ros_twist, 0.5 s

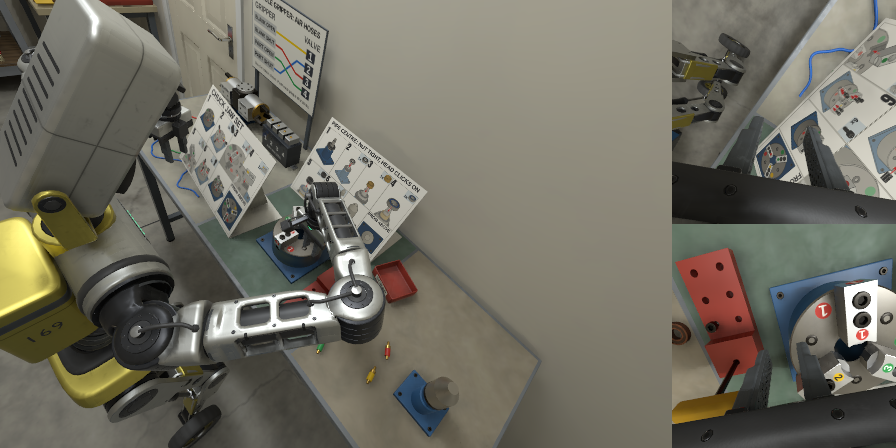R 447 -163 137, 1 0 -100, 5 100 0, 27. L 309 270 212, 0 0 -100, 94 35 0, 43. Base. Camera 54 -445 820, 57 33 -75, 69 -69 21

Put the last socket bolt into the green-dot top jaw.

right_twist: {linear: {x: -0.049, y: -0.171, z: -0.099}, angular: {x: 0.00, y: 0.00, z: 0.00}}
right_gripper: {position: 0.027}
left_twist: {linear: {x: 0.000, y: 0.000, z: 0.000}, angular: {x: 0.00, y: 0.00, z: 0.00}}
left_gripper: {position: 0.043}
cmd_vel: {linear: {x: 0.000, y: 0.000}, angular: {z: 0.000}}
